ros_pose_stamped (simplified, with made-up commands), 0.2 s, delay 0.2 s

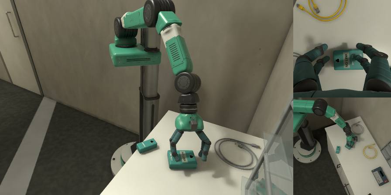R -32 706 63, 7 45 -89, 95 -29 -7, 71, tips 18 -44 147, 18 44 146, -18 44 147, -18 -44 146. Camera 231 1047 508, -25 -84 -48, -96 27 2
pose: {position: {x: -0.0317, y: 0.7060, z: 0.0634}, orientation: {x: -0.787, y: -0.572, z: -0.165, w: 0.163}}
gripper: {position: 0.0714}
thumb: {thumb_x: 0.0184, thumb_y: -0.0438, thumb_z: 0.1465}
index: {index_x: 0.0184, index_y: 0.0436, index_z: 0.1464}
middle: {middle_x: -0.0184, middle_y: 0.0440, middle_z: 0.1474}
ring: {ring_x: -0.0184, ring_y: -0.0435, ring_z: 0.1465}

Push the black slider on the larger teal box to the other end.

pose: {position: {x: -0.0330, y: 0.6974, z: 0.1035}, orientation: {x: -0.787, y: -0.571, z: -0.162, w: 0.168}}
gripper: {position: 0.0783}
thumb: {thumb_x: 0.0184, thumb_y: -0.0485, thumb_z: 0.1465}
index: {index_x: 0.0184, index_y: 0.0483, index_z: 0.1464}
middle: {middle_x: -0.0184, middle_y: 0.0485, middle_z: 0.1467}
ring: {ring_x: -0.0184, ring_y: -0.0482, ring_z: 0.1465}
